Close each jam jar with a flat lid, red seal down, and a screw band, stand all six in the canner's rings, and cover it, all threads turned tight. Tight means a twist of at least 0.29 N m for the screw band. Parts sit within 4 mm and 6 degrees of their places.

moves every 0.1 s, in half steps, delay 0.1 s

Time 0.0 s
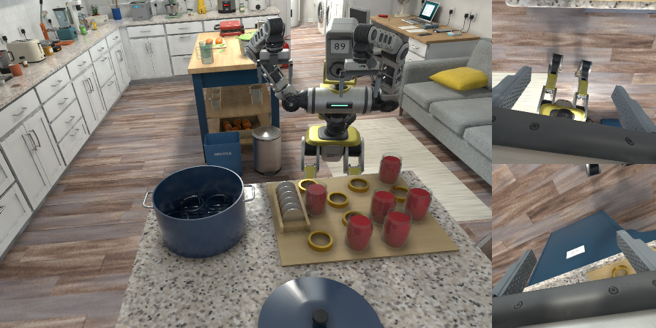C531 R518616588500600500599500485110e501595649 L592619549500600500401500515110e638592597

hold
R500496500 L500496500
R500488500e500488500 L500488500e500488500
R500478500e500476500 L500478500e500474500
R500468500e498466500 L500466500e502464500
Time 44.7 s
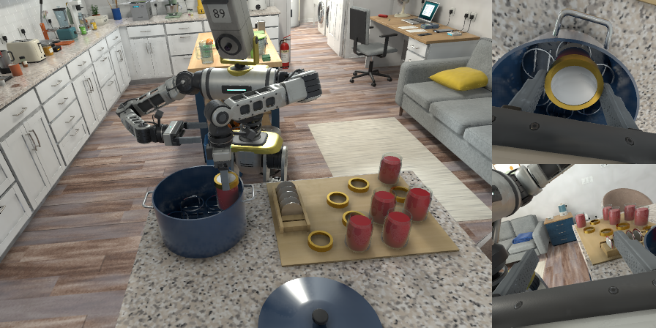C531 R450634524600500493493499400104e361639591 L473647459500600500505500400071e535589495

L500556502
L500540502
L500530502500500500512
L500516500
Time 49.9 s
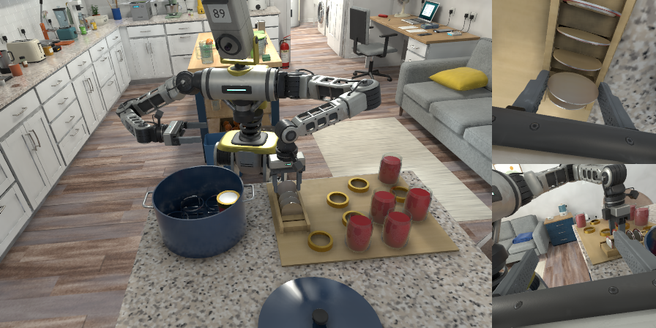C531 R450634524600500493493499400104e361639591 L520672483500600500400500493066e585602509

L500502488
L501510492
L499514496
L500510498
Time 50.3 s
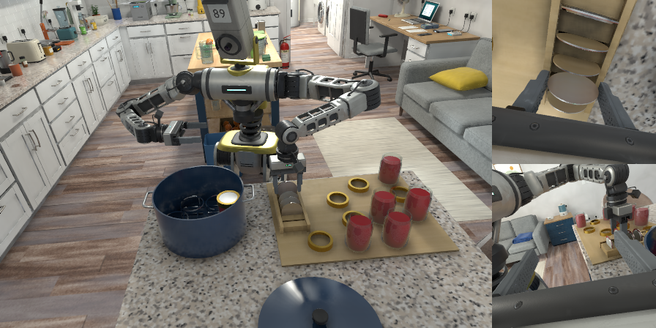C531 R450634524600500493493499400104e361639591 L520673481500600500400500493066e585602509

hold
hold
L500480500
L500452500
L500436500500498500500
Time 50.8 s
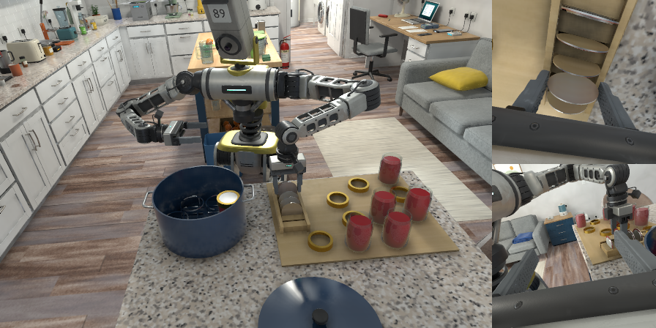C531 R450634524600500493493499400104e361639591 L520673481501600500400501493066e585602509

L502438502500494500500
L508446503500476500500
L517454506500458500500e512480517
L528464510500446500500e521486523
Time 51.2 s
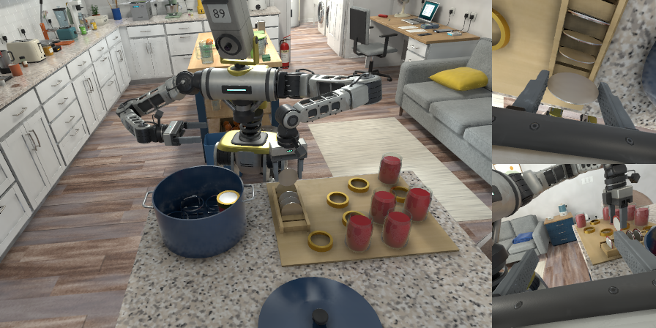C531 R450634524600500493493499400104e361639591 L521658481500600499401500484066e587598511

L538476515502438500500e530496530
L553484521502424500500
R500500500 L568490527500408500500
L581494532500396500500
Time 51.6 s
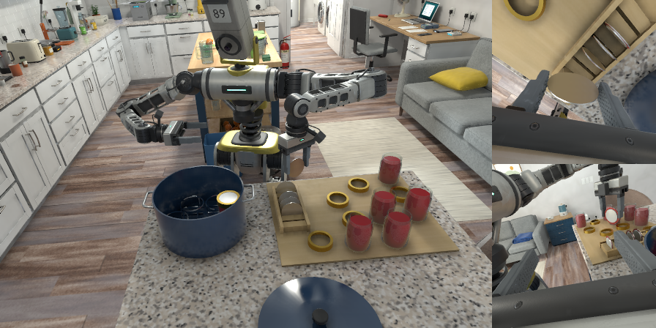C531 R450634524600500493493499400104e361639591 L528652483500600500415500447066e593597518

L588498537500394500500
L590500537500394500500
L589500535500392500500
L589500535502392500500
